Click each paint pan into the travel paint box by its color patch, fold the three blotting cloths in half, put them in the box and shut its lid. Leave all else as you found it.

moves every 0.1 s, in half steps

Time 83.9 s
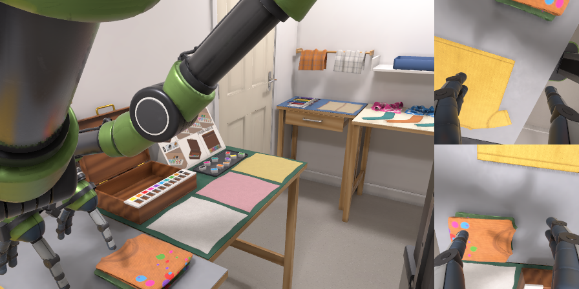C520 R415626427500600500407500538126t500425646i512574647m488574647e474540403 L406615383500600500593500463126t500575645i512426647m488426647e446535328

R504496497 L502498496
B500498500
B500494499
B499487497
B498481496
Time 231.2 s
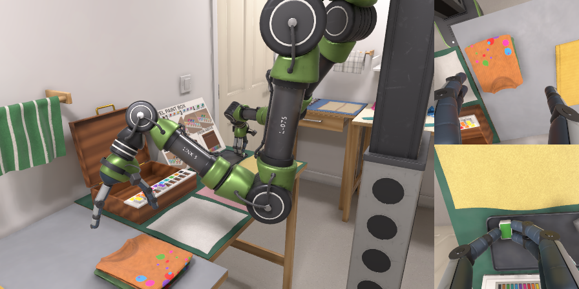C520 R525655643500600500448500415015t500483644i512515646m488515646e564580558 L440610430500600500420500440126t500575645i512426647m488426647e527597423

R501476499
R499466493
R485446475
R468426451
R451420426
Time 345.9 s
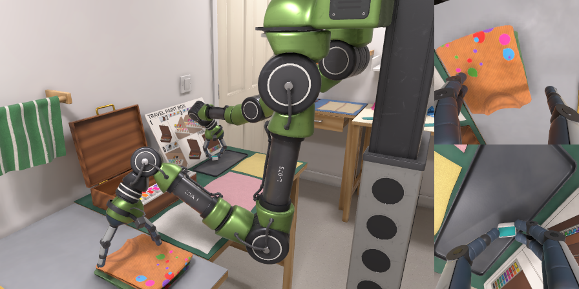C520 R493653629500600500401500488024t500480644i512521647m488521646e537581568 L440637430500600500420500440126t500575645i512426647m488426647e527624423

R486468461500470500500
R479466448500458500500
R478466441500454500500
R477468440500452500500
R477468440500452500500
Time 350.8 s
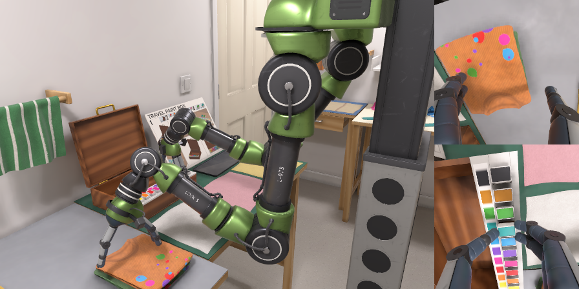C520 R452638541500600500583500444024t500479645i512521646m488520646e548611520 L440637429500600500420500440126t500575645i512426647m488426647e527624423

hold
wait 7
R504500499
R507500499
R506504497
R504506499
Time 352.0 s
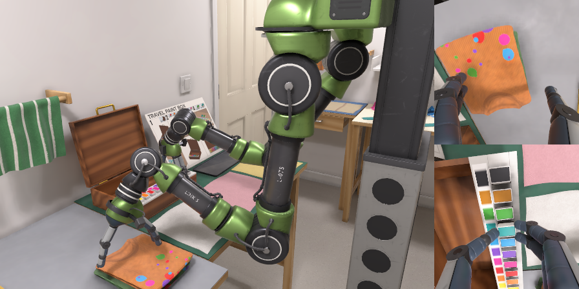C520 R453638541500600500583500444024t500479645i512521646m488520646e548612520 L440637429500600500420500440126t500575645i512426647m488426647e527624423

R503508500
R501508501
Rm500488496
R503504500
R503504500
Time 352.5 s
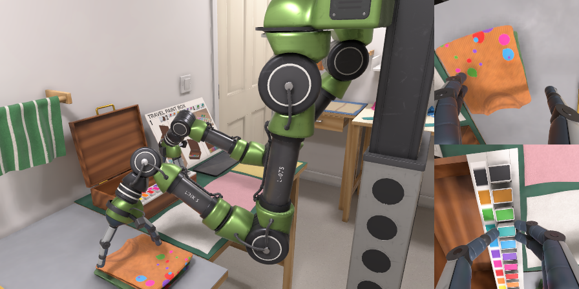C520 R452640541500600500583500444024t500479645i512521646m488520646e548612520 L440637429500600500420500440126t500575645i512426647m488426647e527624423

R503506500
hold
R504504502
R504504502
R504506502
hold
R503498500
hold
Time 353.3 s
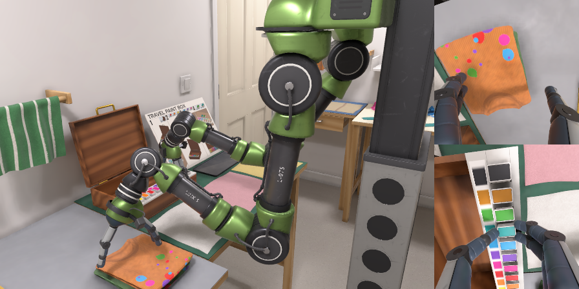C520 R452641541500600500583500444024t500479645i512521646m488520646e549612520 L440637429500600500420500440126t500575645i512426647m488426647e527624423

hold
hold
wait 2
Rt500512496i500489496m500490496
R504500502t500505499i500495499m500496499
Rt500499500i500501500m500501500
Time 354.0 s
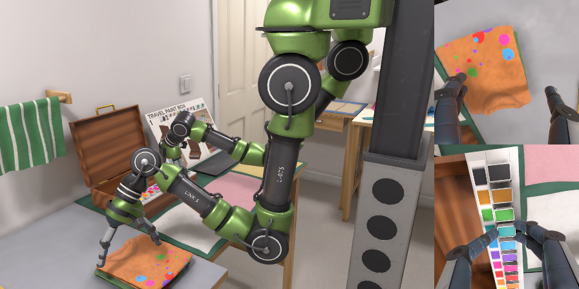C520 R452641541500600500583500444025t500478645i512521646m488520646e549612520 L440637429500600500420500440126t500575645i512426647m488426647e527624423

Rt500498500i500502500m500502500
Rt500497500i500503500m500503500
hold
Rt500499500
R503492500
R503484500
